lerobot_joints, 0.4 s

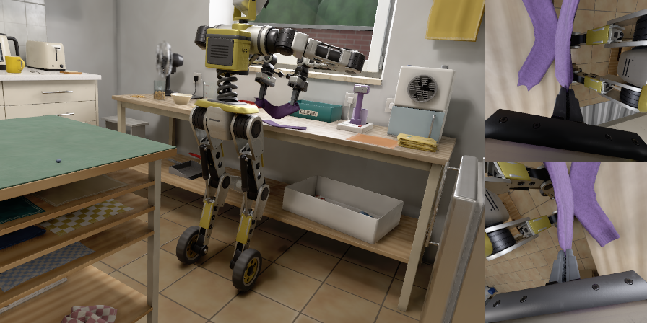R joints 67 61 -83 135 88 -90 -8, 248 -193 916, -26 4 -96, 95 -15 -26, 3. L joints 73 19 -88 111 89 -92 -12, 282 9 916, -26 0 -97, -93 26 25, 3. Torso joints 439. Base. Camera -1410 -961 1121, 82 51 -28, 55 -83 8
{"right_j1.pos": 67.4, "right_j2.pos": 60.7, "right_j3.pos": -83.3, "right_j4.pos": 134.6, "right_j5.pos": 88.1, "right_j6.pos": -90.2, "right_j7.pos": -7.8, "right_grip.pos": 3, "left_j1.pos": 73.0, "left_j2.pos": 18.6, "left_j3.pos": -87.7, "left_j4.pos": 111.3, "left_j5.pos": 88.8, "left_j6.pos": -92.1, "left_j7.pos": -12.5, "left_grip.pos": 3, "t1.pos": 438.6, "forward.pos": 0.0, "left.pos": 0.0, "turn_left.pos": 0.0}

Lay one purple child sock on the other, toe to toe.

{"right_j1.pos": 64.9, "right_j2.pos": 60.7, "right_j3.pos": -84.6, "right_j4.pos": 132.3, "right_j5.pos": 85.7, "right_j6.pos": -87.8, "right_j7.pos": -9.9, "right_grip.pos": 1, "left_j1.pos": 71.8, "left_j2.pos": 17.2, "left_j3.pos": -89.9, "left_j4.pos": 108.4, "left_j5.pos": 87.2, "left_j6.pos": -92.3, "left_j7.pos": -16.3, "left_grip.pos": 0, "t1.pos": 438.6, "forward.pos": 0.0, "left.pos": 0.0, "turn_left.pos": 0.0}
